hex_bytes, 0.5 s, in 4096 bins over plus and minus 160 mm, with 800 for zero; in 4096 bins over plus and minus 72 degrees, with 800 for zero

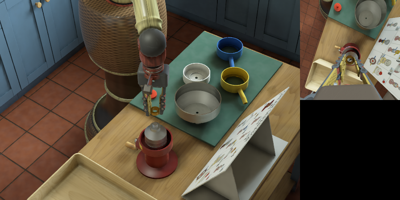R -32 1185 1129, -1 100 2, 99 1 -17, 29. Camera 1444, -3 71 70, 100 4 0

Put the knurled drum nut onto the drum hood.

71A8178B57FF80677EFFF
